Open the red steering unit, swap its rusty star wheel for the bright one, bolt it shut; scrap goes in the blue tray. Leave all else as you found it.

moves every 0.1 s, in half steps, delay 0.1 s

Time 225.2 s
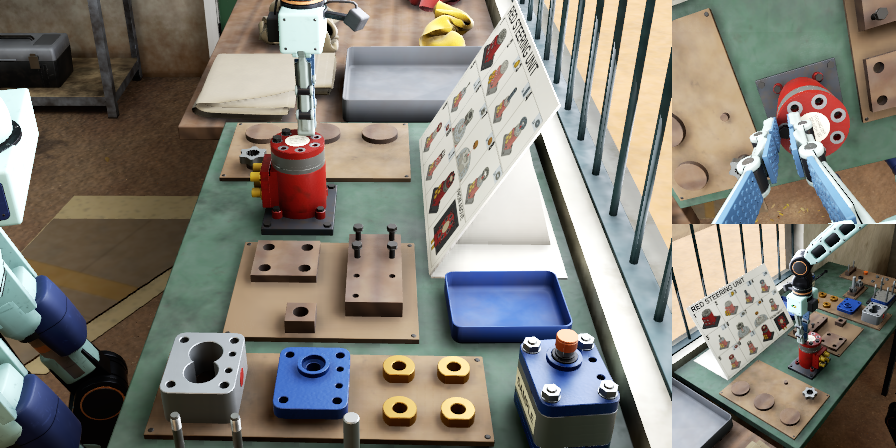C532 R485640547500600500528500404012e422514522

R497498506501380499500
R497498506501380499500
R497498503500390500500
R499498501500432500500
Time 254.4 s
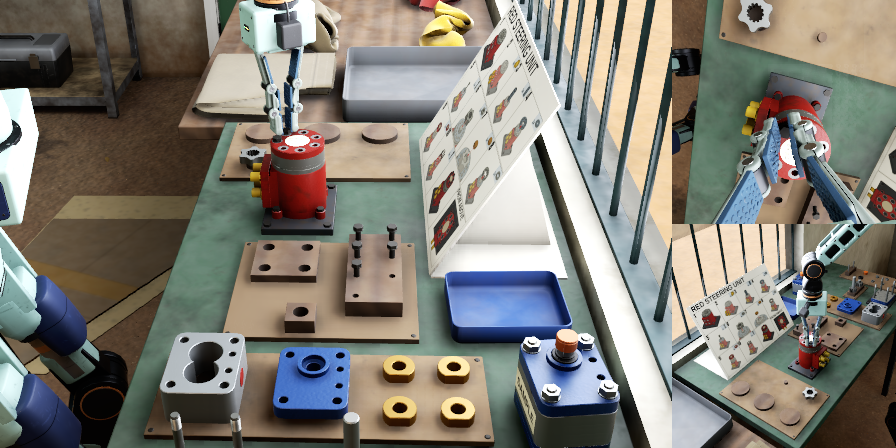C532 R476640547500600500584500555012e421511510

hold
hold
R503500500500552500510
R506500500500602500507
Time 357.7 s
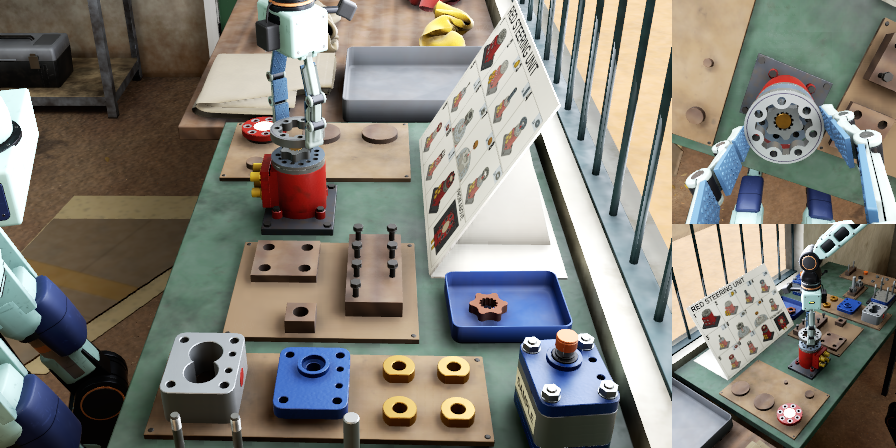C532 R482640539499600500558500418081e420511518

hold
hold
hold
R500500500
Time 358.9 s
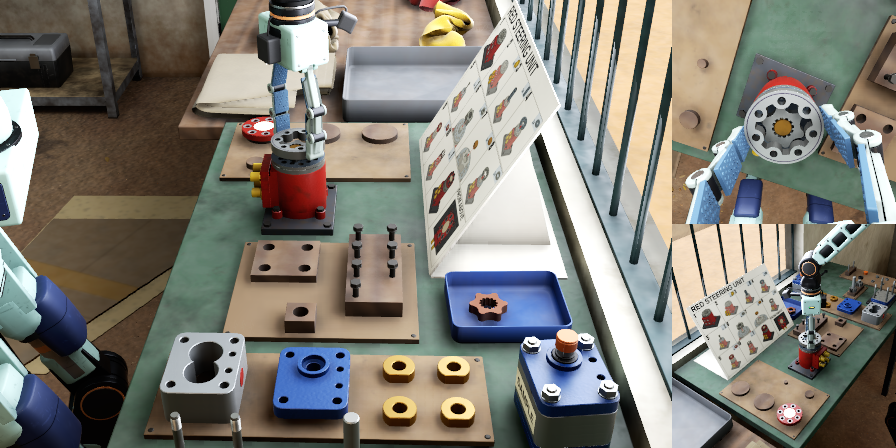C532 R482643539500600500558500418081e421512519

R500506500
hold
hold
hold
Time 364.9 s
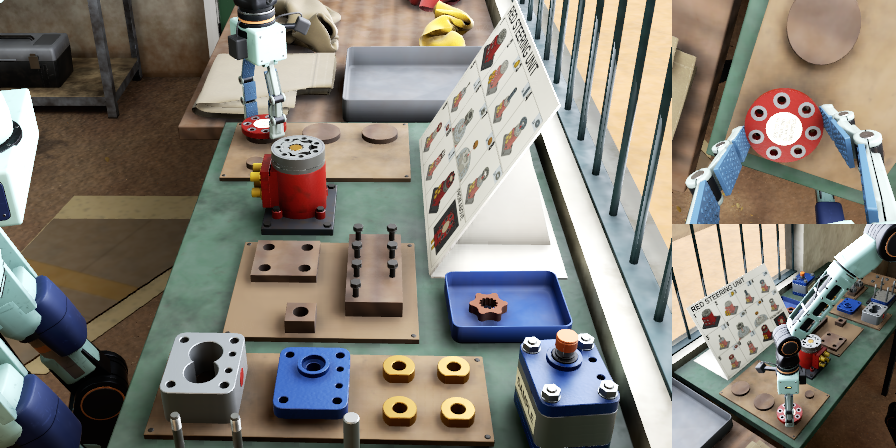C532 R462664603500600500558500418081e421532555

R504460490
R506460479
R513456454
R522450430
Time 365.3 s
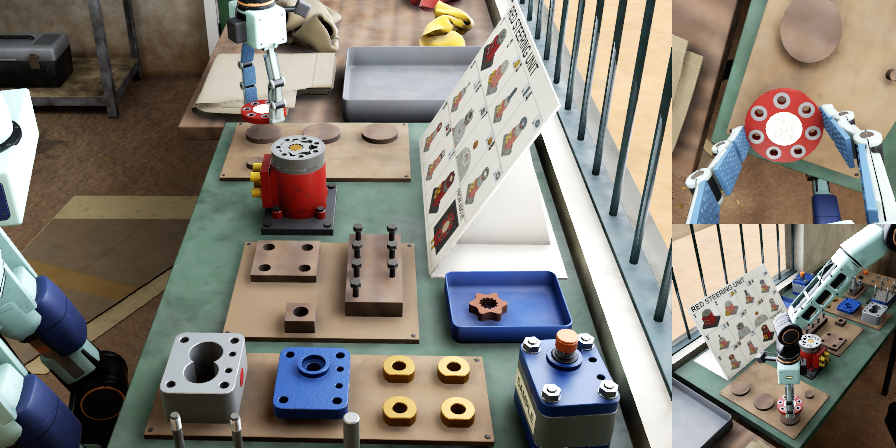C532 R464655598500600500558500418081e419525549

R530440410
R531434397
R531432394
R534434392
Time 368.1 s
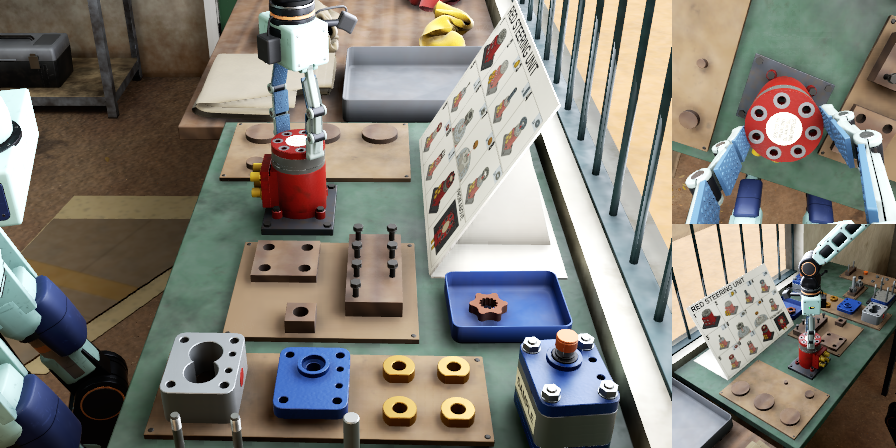C532 R482643539500600500558500418081e421512519

hold
R500502500500500500514
hold
hold
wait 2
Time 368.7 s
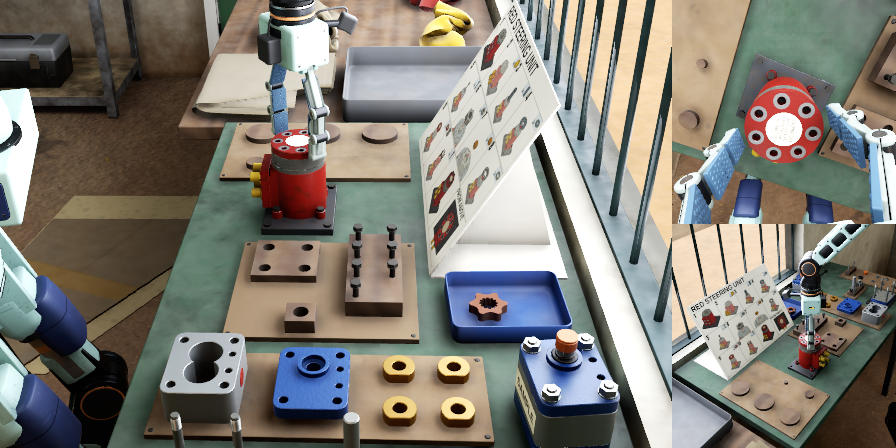C532 R482643539500600500558500418095e421512519

hold
R500492500
R500474500
R501464496500502500460
R507466490500504500460
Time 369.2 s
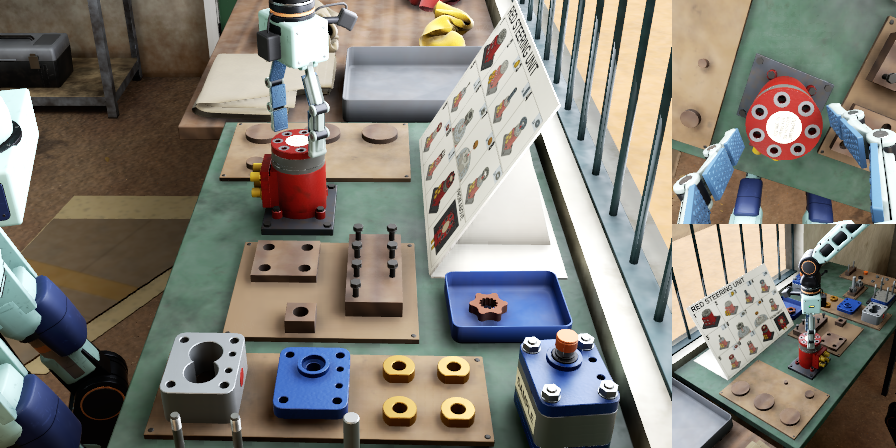C532 R482639539500600500558500418095e419511518

R521476475500508500460
R533488457500516500460
R544506442500522500460
R555522428500526500462
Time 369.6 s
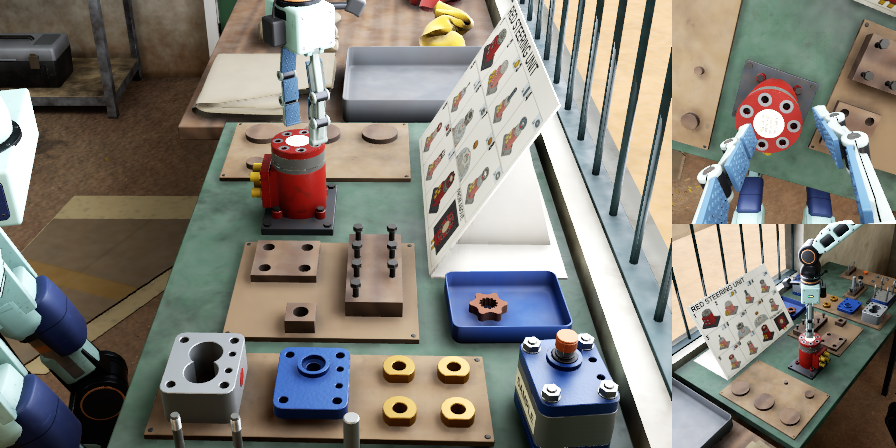C532 R489636530500600500548500412046e421511515

R560540422500526500500
R559558423500526500500
R553566429500526500500
R545562441501522499500
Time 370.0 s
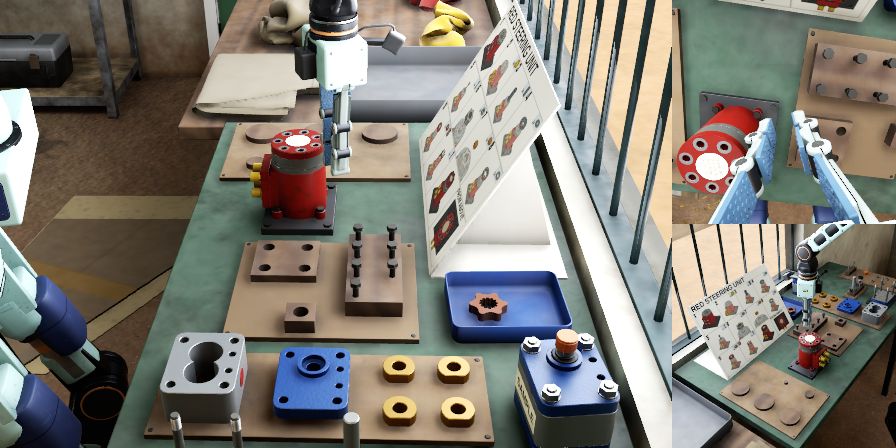C532 R500645515499600500532500405022e434521511

R533552457500516497500
R519544477499508499500
R510538490499504499500
R504532496e514516508
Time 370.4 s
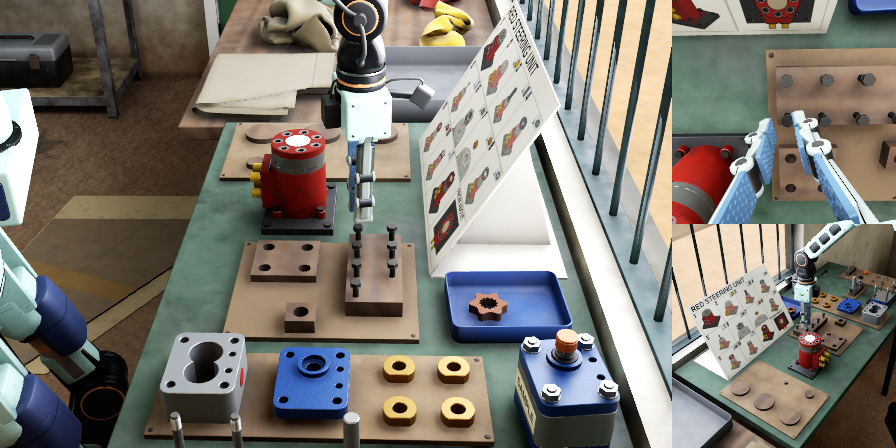C532 R506658507499600500522500402022e441528509

R500522500
R499512501
hold
hold
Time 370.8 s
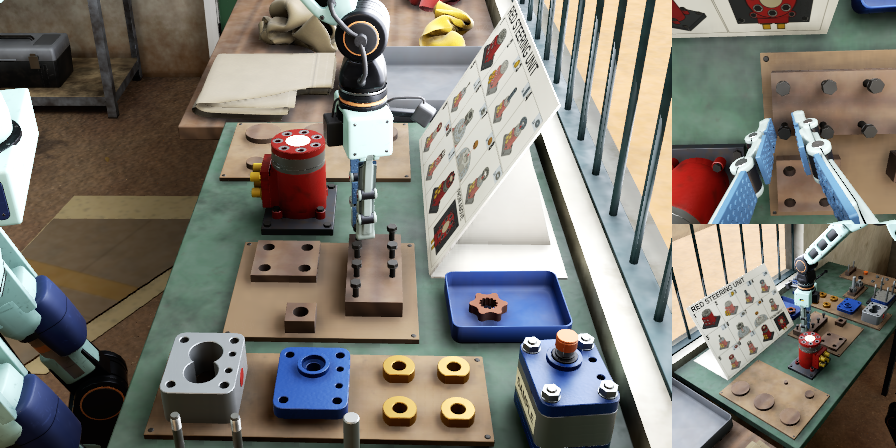C532 R506661507500600500521500402022e443529510

hold
R500500503500500500485
hold
hold
hold
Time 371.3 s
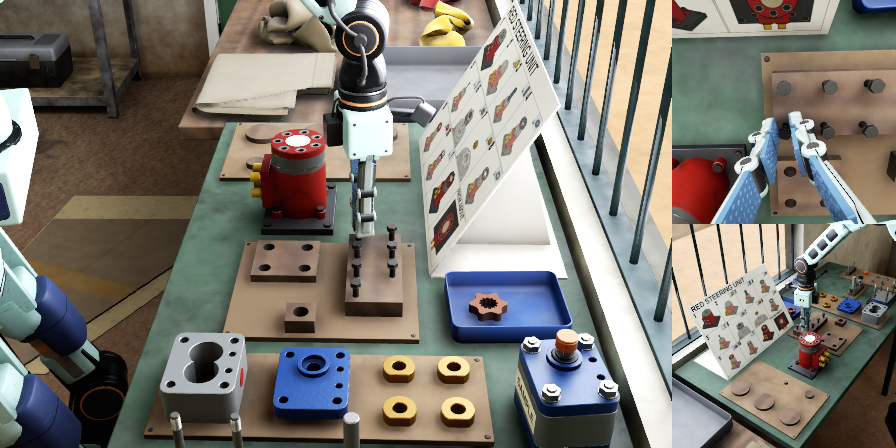C532 R506661507500600500521500402012e443529510

R500498500
R500496500
R500482500
R500466500
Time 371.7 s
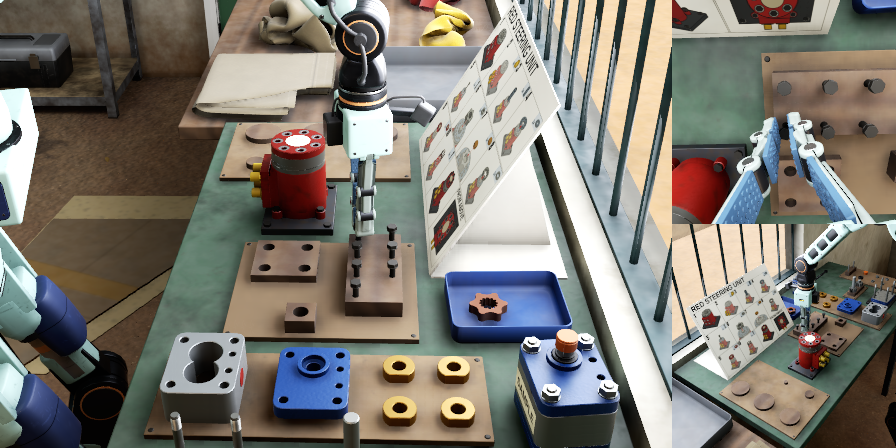C532 R506659507500600500521500402012e442528510

R499454501
R499446501
R495444506500498500500
R489446512
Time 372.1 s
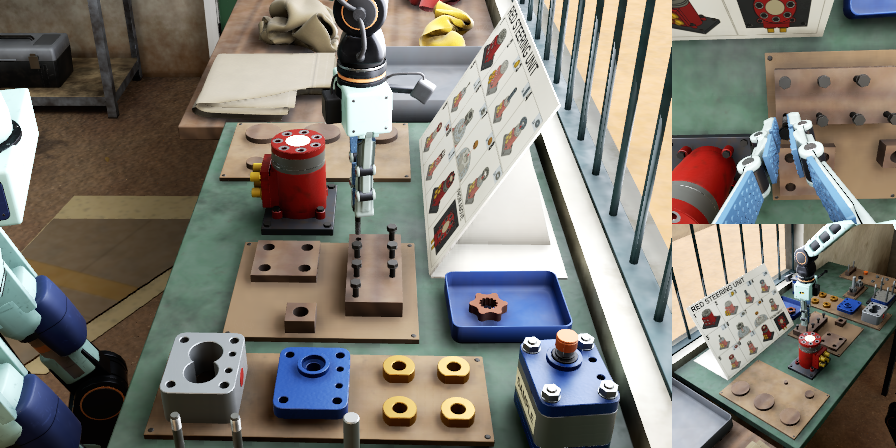C532 R506649508500600500522500402012e436523510

R477440525500496500500
R461432538
R449424554499496501500
R438422565500492503500
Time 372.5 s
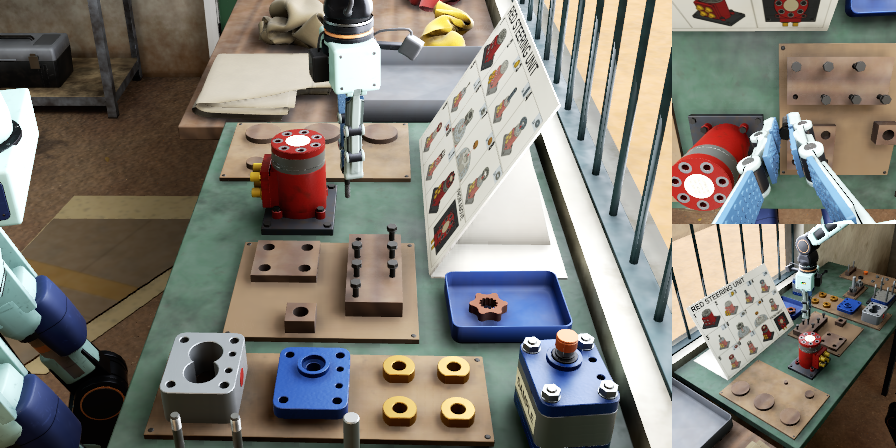C532 R500635514501600500524500403012e425513512

R433436571500492503500
R431456573500492503500
R433478571500492503500
R437492567500494503500
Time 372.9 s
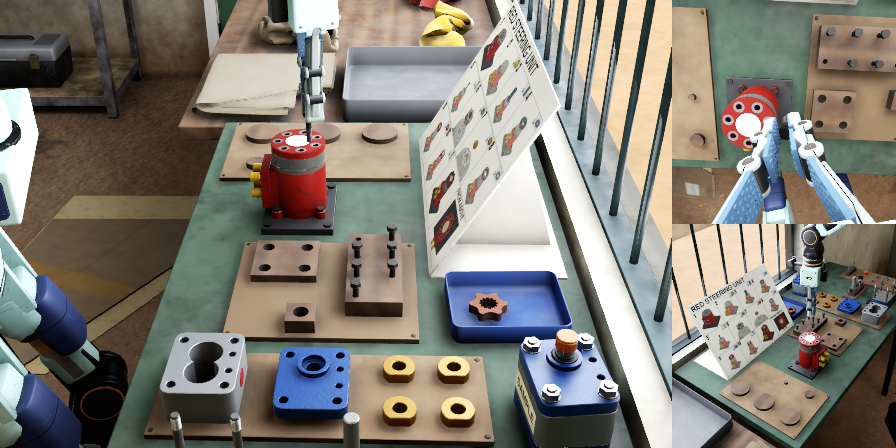C532 R485623530500600500530500405012e410506515

R453500549500496500500
R471500531500496500500
R486500515
hold
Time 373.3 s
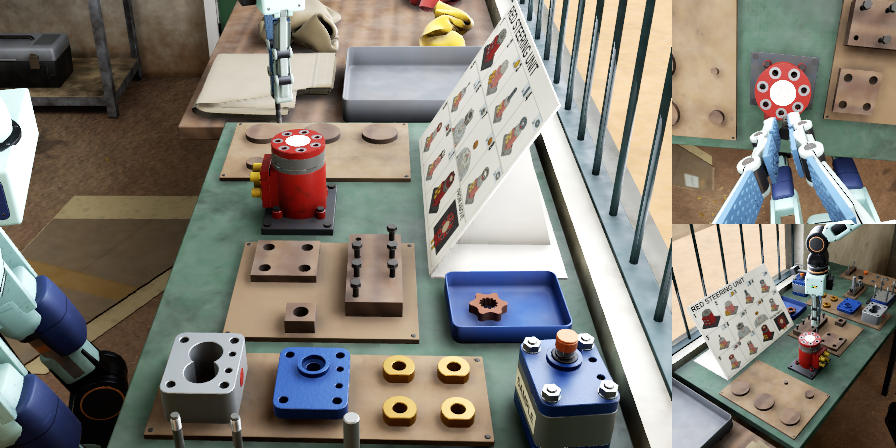C532 R476622540500600500533500406012e406504516

R500500500501500501500
R500500500
R500502500
R500514500
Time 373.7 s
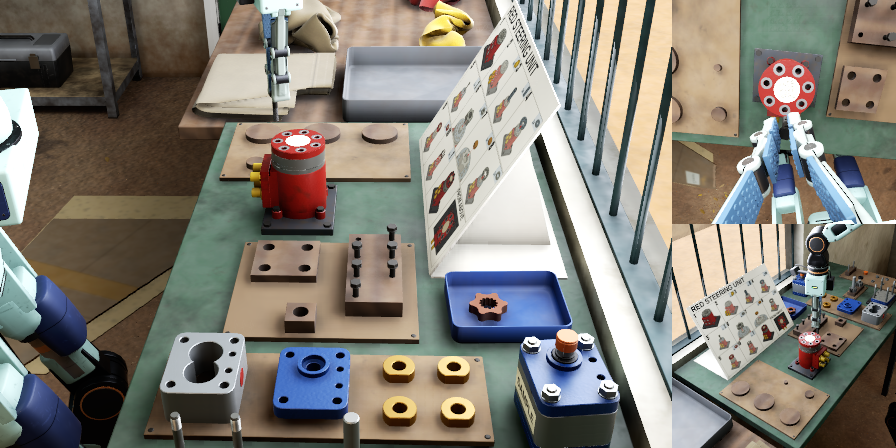C532 R476623540500600500533500406012e406504516

R500526500
R501532501
R501530501
R500528500
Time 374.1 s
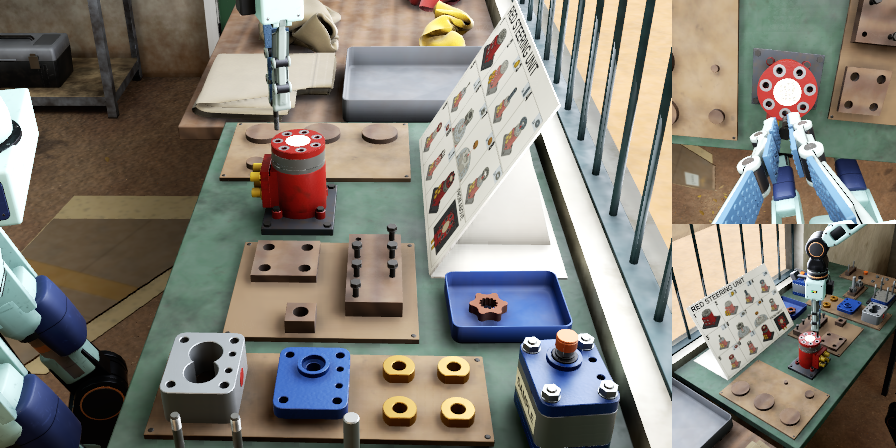C532 R477629540500600500533500406012e410506517

R499522499
R500512500
hold
hold
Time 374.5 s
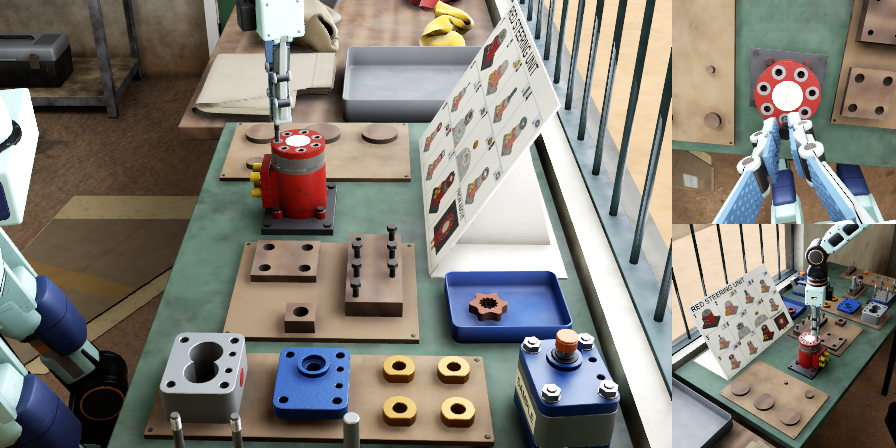C532 R476632540500600500533500406012e411507518

hold
R500510500
R500522500
R500528500
R500526500
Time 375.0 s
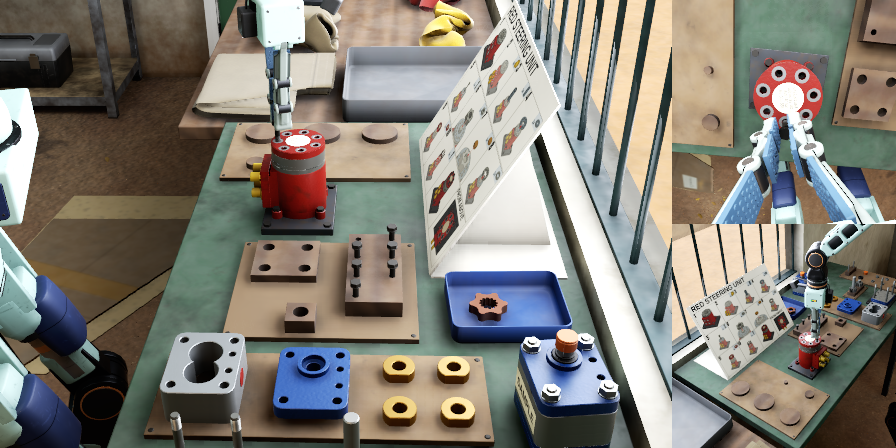C532 R476636540500600500533500406012e413508519

R500524500
R501520501
hold
R503504500
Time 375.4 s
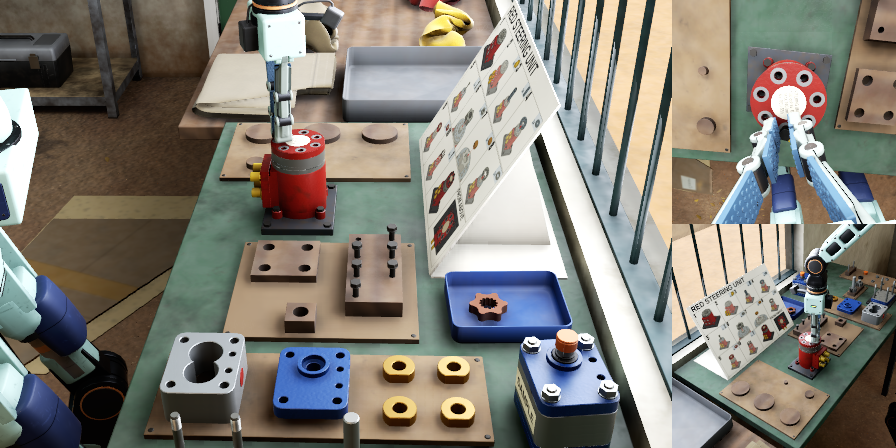C532 R476640540499600500533500406012e416509520

hold
hold
R501500499500540500500
R501500496500580500500
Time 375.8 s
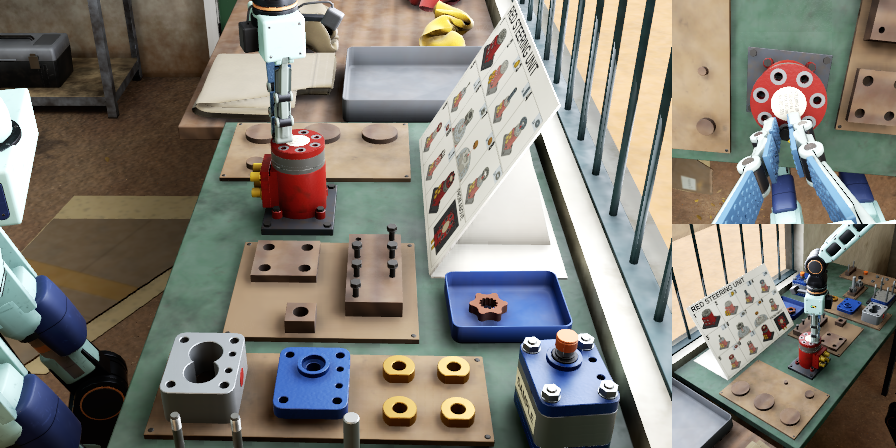C532 R476640540499600500521500402012e415509520

R501500496499592499500
R500500494499594499500
R498500496500596500500
R499502499500586500500
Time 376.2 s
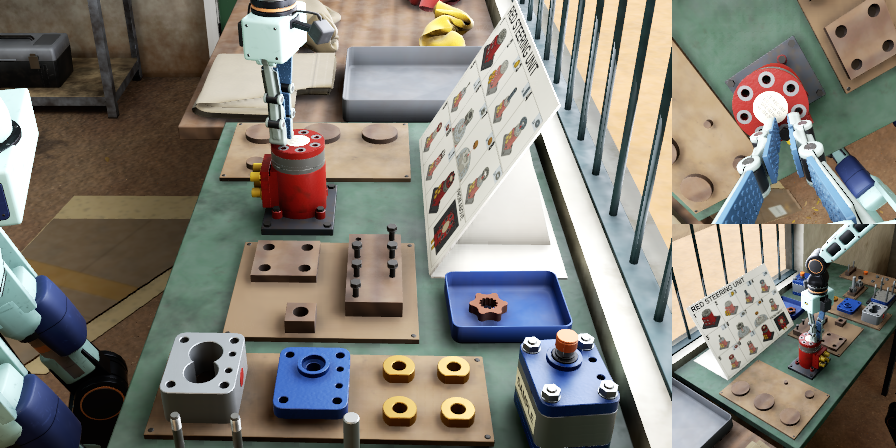C532 R476640538500600500452500412012e413509524

R500500500500552500500
R501500501500510500510
R503500506500454500507
R504500507500406500500
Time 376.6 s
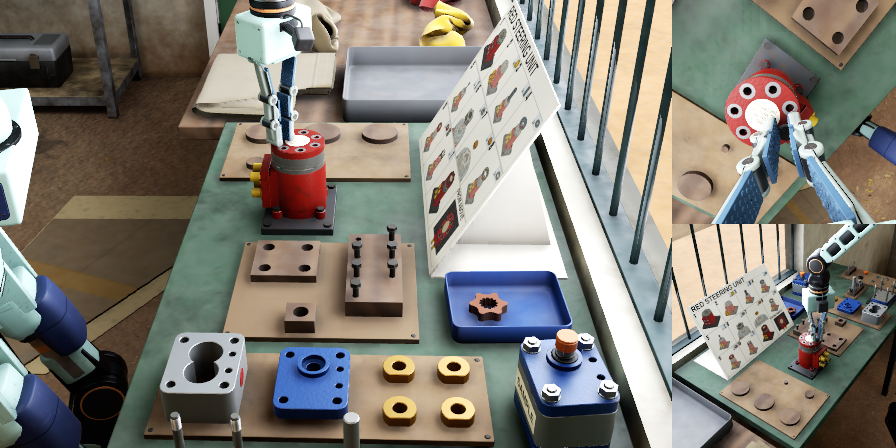C532 R476640539500600500454500411019e413509525

R502500504500384500500
R500500506500382500500
R500500506500384500500
R497500506500384500500
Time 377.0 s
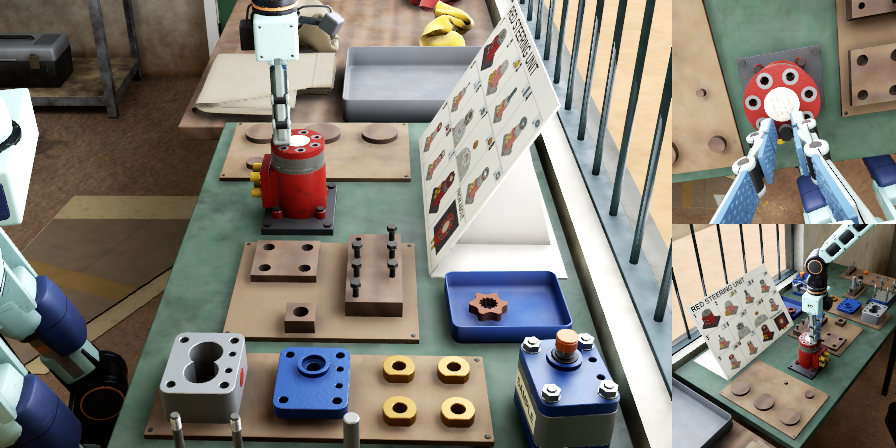C532 R477640540500600500539500408019e415509520

R496500504501380499500
R494500503501380499500
R494500503500382500500
R494500503500398500490
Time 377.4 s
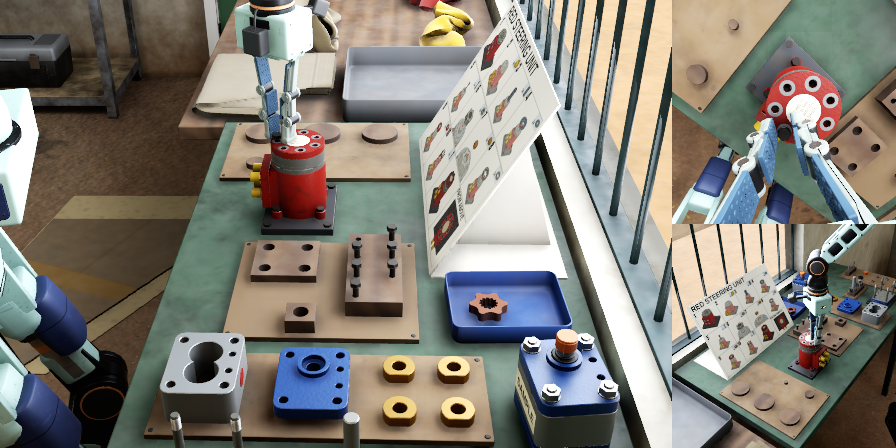C532 R475640541500600500593500463019e417509514

R499500501500482500500
R504500498500572500500
R508500497500610500495
R507500496500622500500e491502533
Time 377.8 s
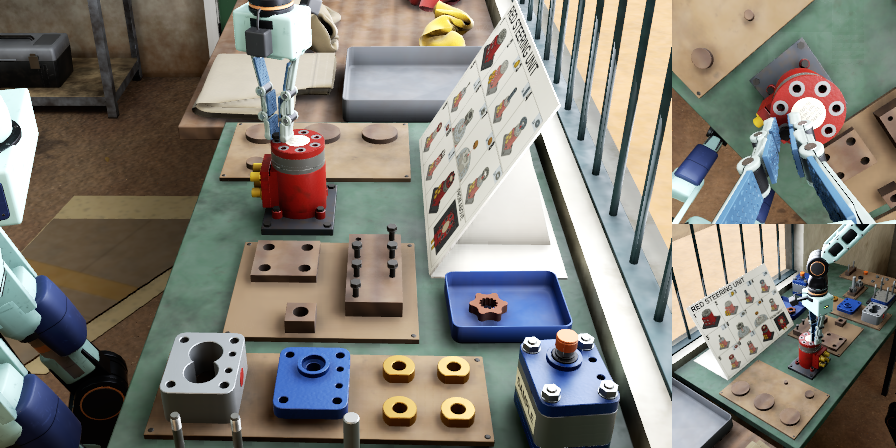C532 R476640541500600500573500432012e416509516

R507500496500622500495
R505500494500622500500
R504500493500620500504
R503500494499620501500
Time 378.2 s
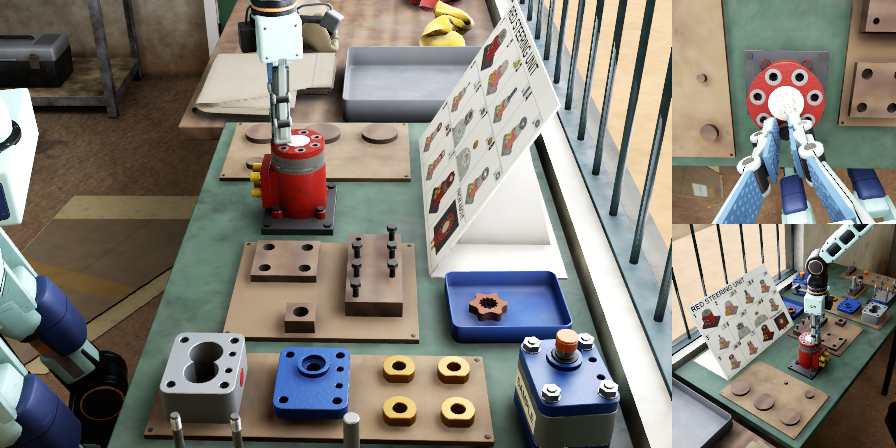C532 R476640539500600501503501400012e414509521

R500500494499622501500
R498500496500614500500
R500500497499568499500
R501500501499514499510
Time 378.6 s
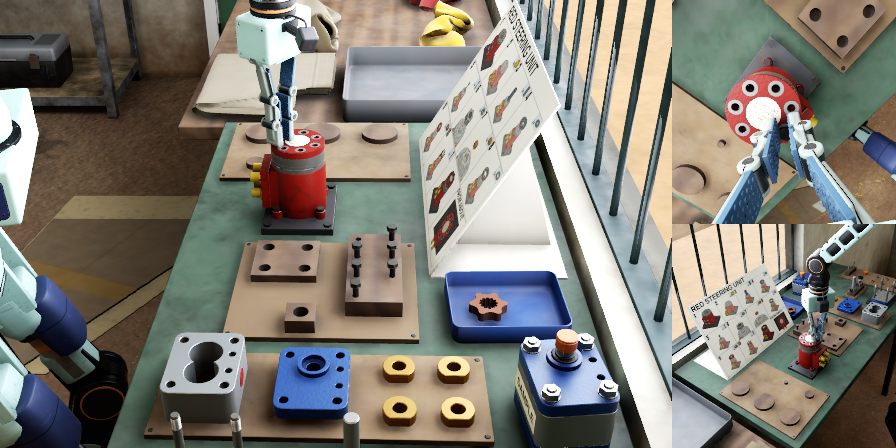C532 R476640538500600500434500425014e413509526

R504500504500454500507
R502500504500406500500
R502500504500384500500
R502500507500380500500
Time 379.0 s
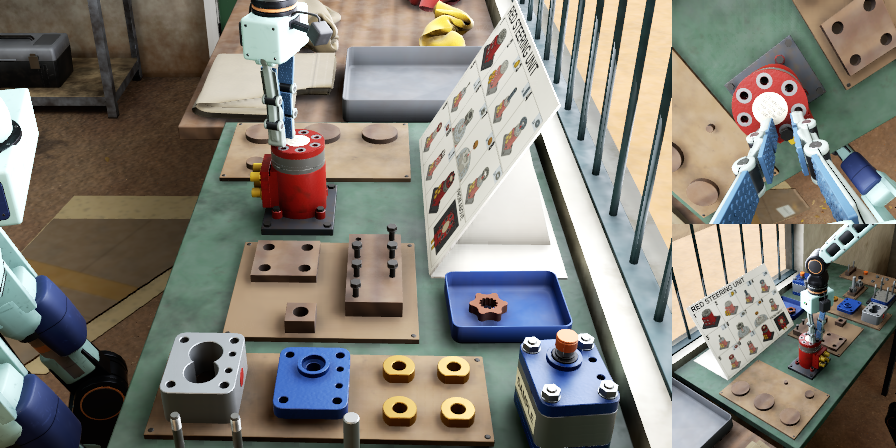C532 R476640539500600500486500401019e414509522

R500500506500382500500
R497500506501384499500
R496498504501384499500
R494500503500382500500
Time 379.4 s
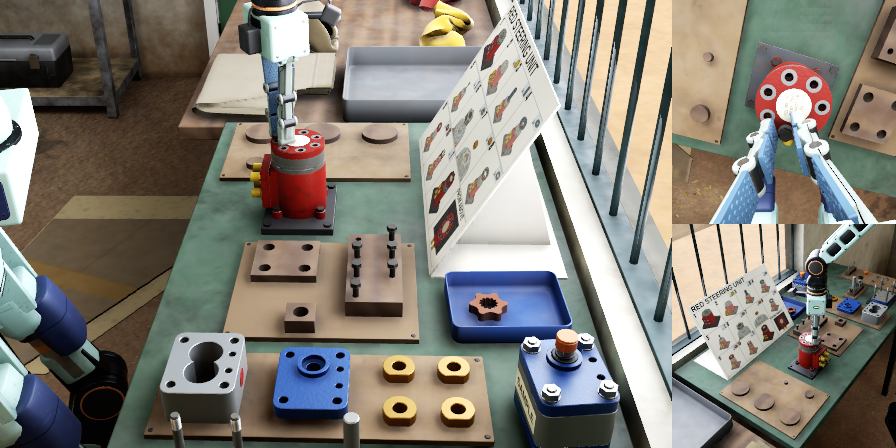C532 R476640541500600500568500427019e416509517

R494500503499382501500
R494500503500398500490
R500500500500482500500
R504500498500570500500
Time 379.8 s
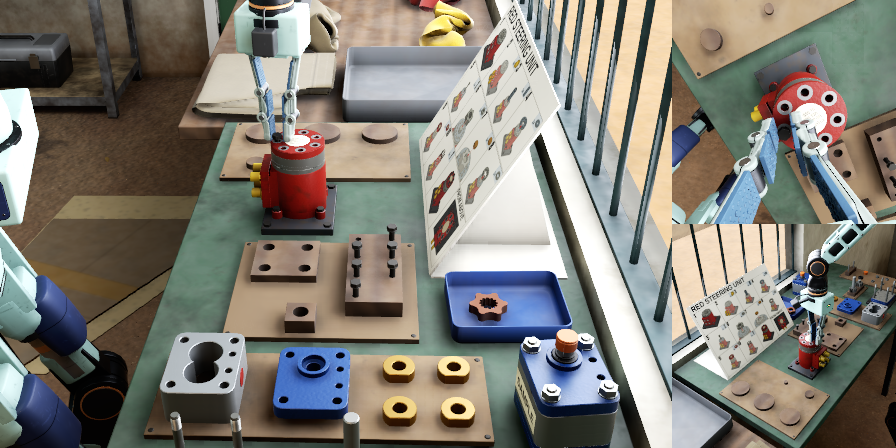C532 R475640541500600500597500476013e417509514

R508500497500612500495
R507500496500620500500
R507500496500620500495
R505500494500618500500
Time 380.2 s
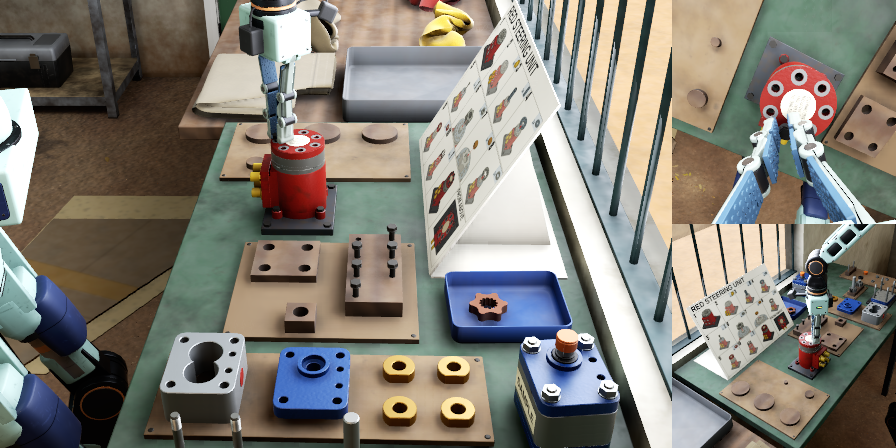C532 R476640540499600500545501411012e416509518

R503500494500618500500
R503500494499618499500e487502532
R500500494499618501500
R498500496499610501500
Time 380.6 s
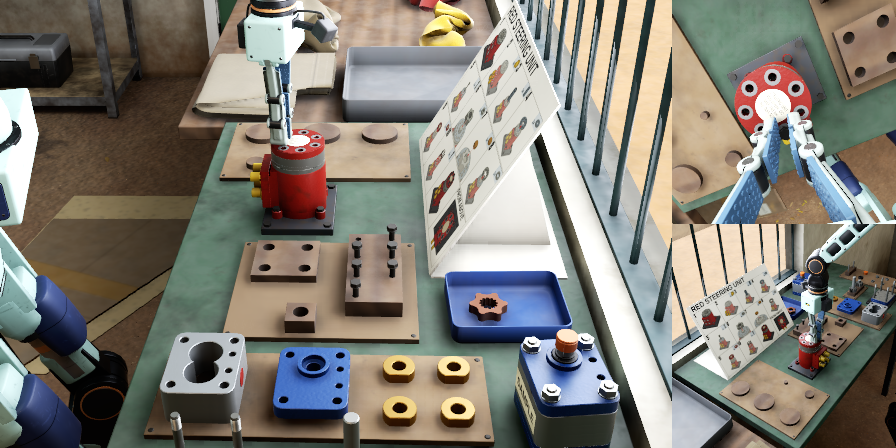C532 R476640538499600501449500414012e414509524

R500500497500568500500
R501500501499516499510
R504500504499454499507
R506500505500406500500
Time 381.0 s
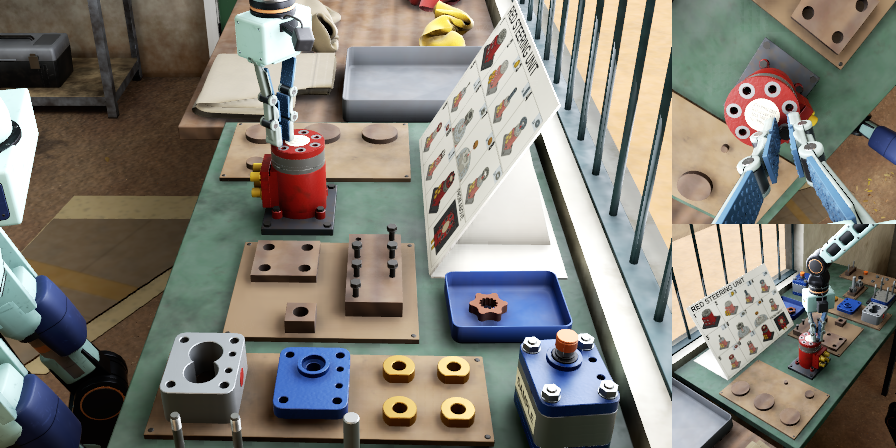C532 R476640539500600500445500416018e413509525

R502500504500386500500
R500500506501380499500
R499500507501380499500
R497500506500380500500
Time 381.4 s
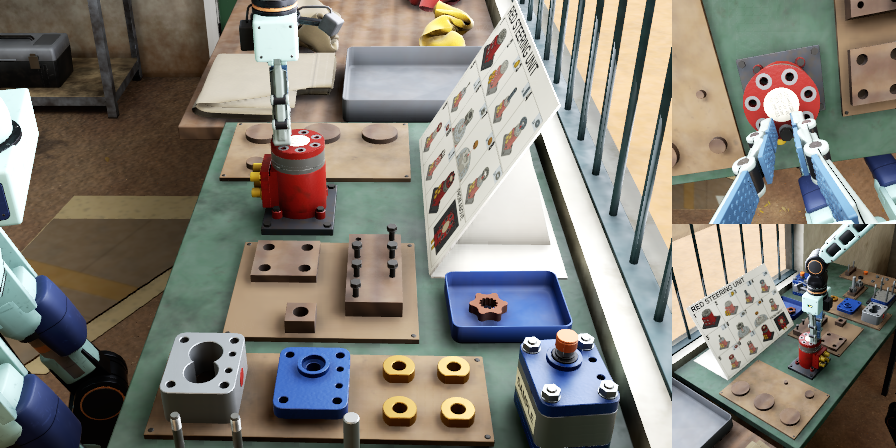C532 R476640540500600500540500408019e415509520

R496500504500382500500
R496498504500380500500
R494500503500382500500
R494500503500398500490
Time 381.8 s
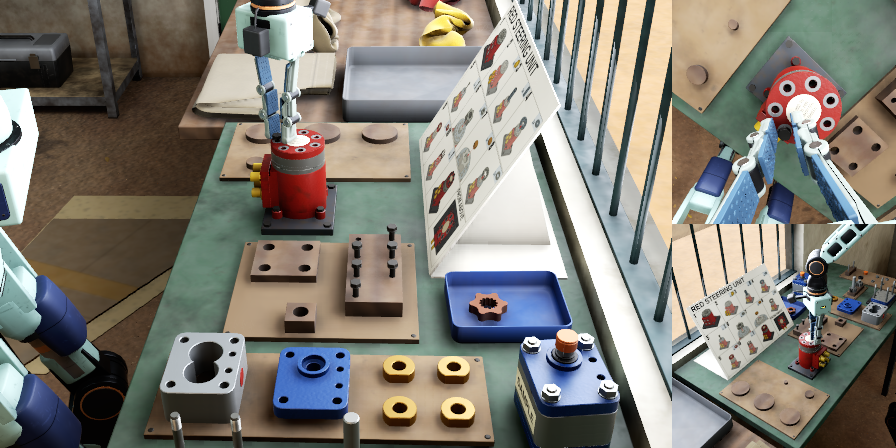C532 R475640541500600500596500473019e417509515

R499500499500480500500
R504500498500570500500
R508500497500612500500
R508500497500622500495
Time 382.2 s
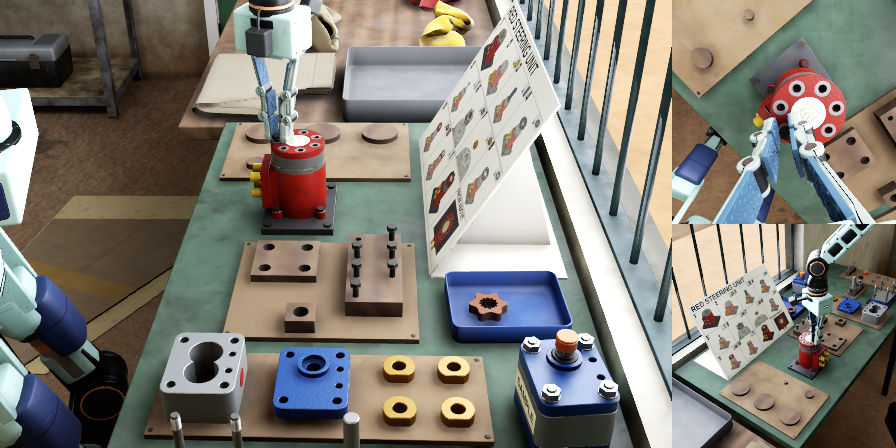C532 R476640541499600500573501431012e417509516

R507500496500622500495
R505500494500620500500
R504500493499620499500
R503500494499618499500e487502532
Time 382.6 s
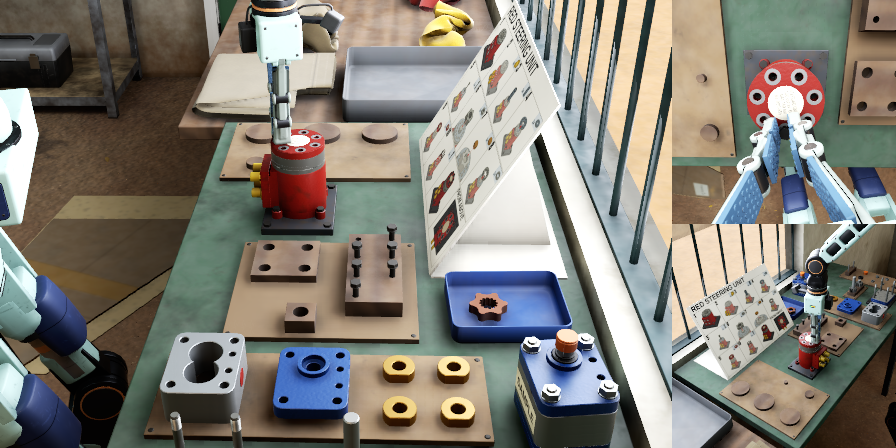C532 R476640539500600500503500400012e415509521

R500500494500622500500
R500500494499610501500
R501500499499568501500
R503500500499524499500
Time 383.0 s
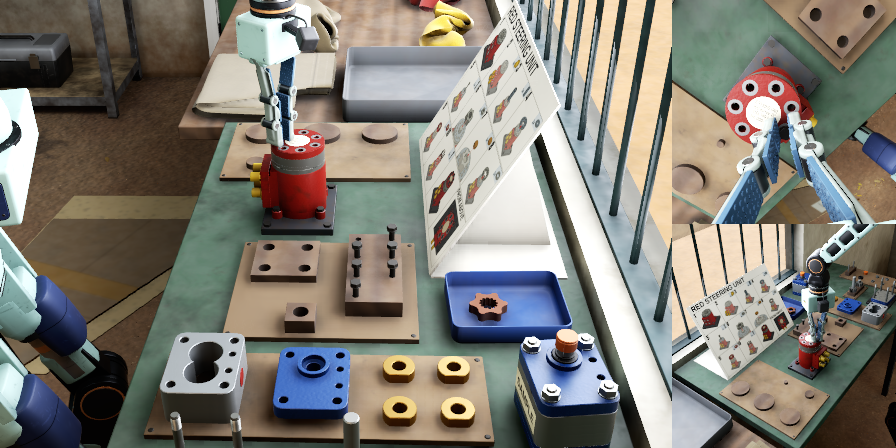C532 R476640538499600500434500425012e413510526

hold
hold
R504500504500450500510
R506498505501400499507
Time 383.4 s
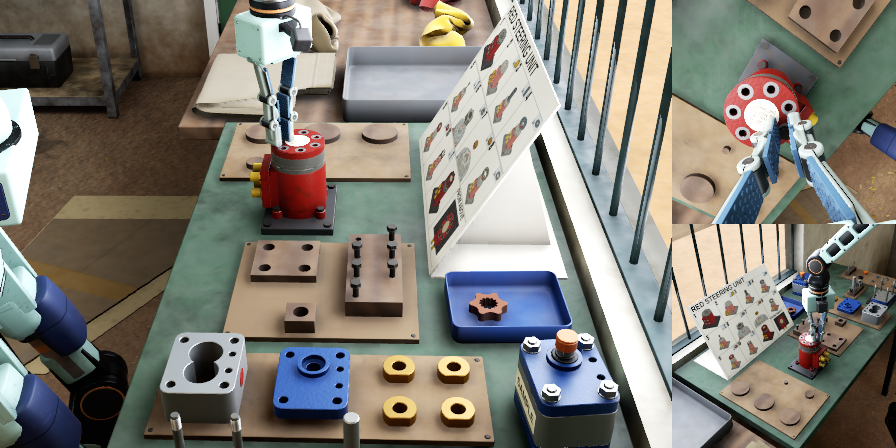C532 R476640538500600500444500417012e413510525

R504498507501382499500
R502500507501380499500
R499500507500378500500
R497500506500382500500
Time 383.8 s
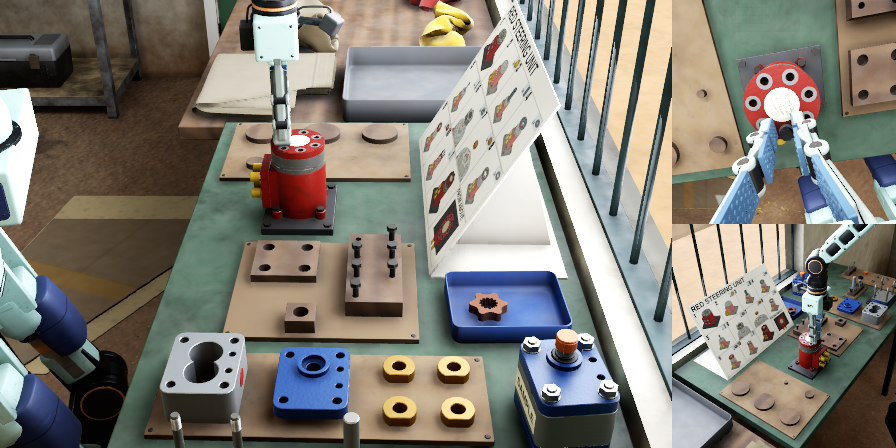C532 R476640540500600500540500409019e415509520

R496500504500382500500
R494500503500384500500
R494500503500380500500
R496500502500398500490
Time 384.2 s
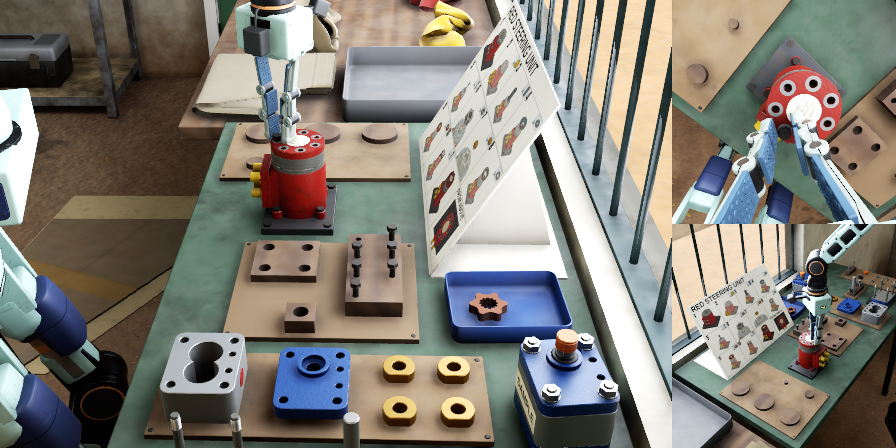C532 R475640541500600500596500473019e417509515

R500500500500482500500
R504500498500570500500
R508500497500614500500
R508500497500620500495
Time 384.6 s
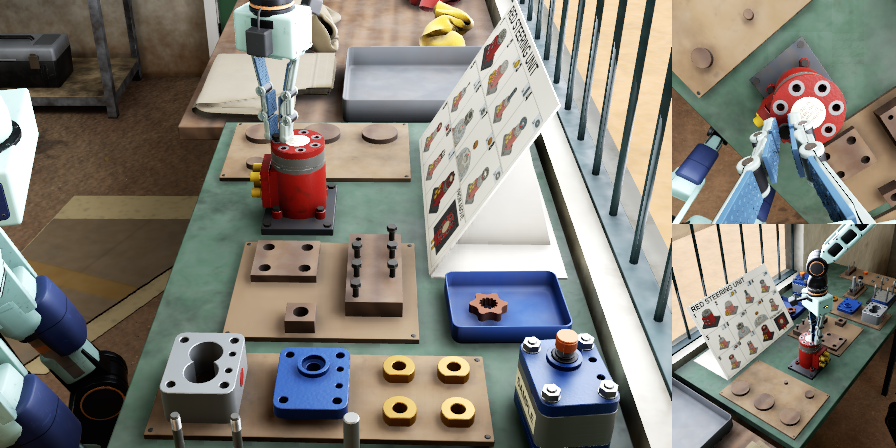C532 R475640541499600500580501441012e417509516

R507500496500624500495
R505500494499622499500
R505500494499622499500
R503500494499618499500
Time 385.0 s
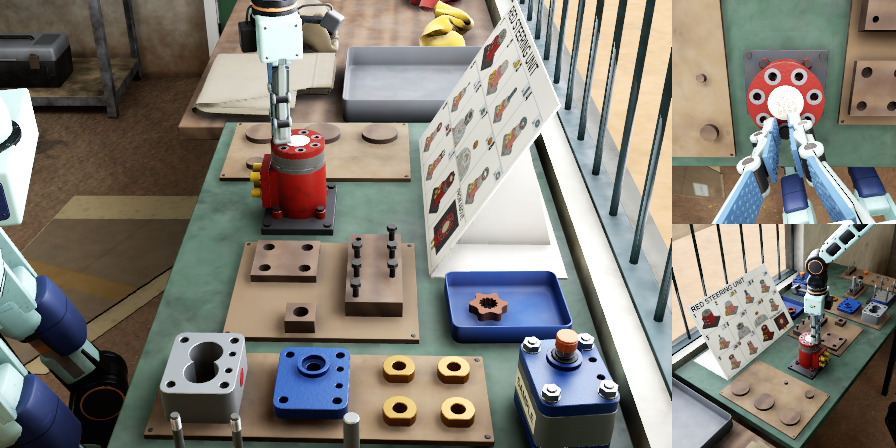C532 R476640539499600500492500400012e415509521

R500500494499622499500e485502533
R500500494500614500500
R501500499500568500500
R503500500500514500510
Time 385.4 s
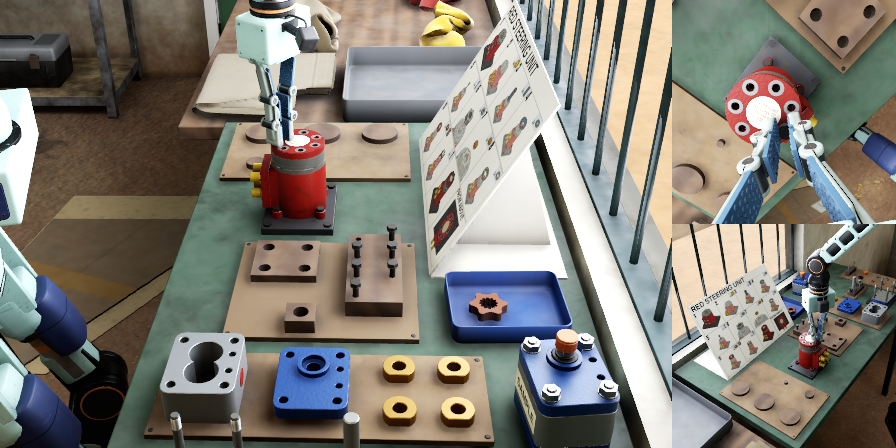C532 R476640538500600501434500425012e413509526

R504500504499454499507
R503500506499408499500
R503500506500386500500
R503500506500380500500
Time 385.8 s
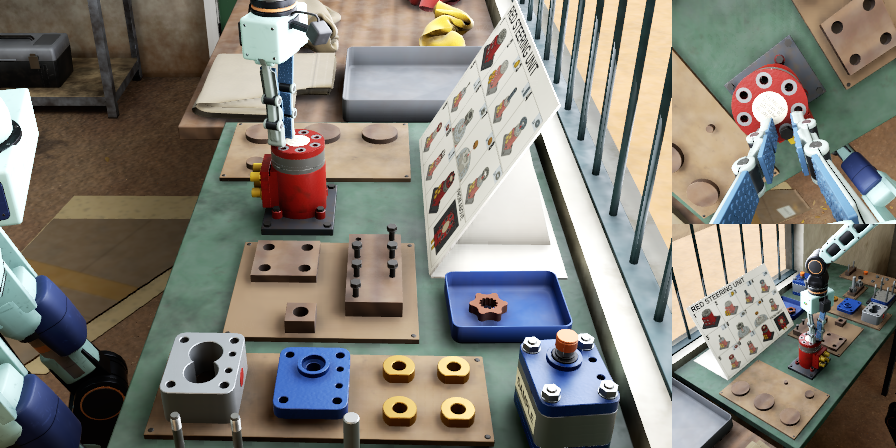C532 R477640539500600500484500401019e414509523

R500500506500380500500
R496498507500382500500
R496500504500382500500
R494500503500384500500
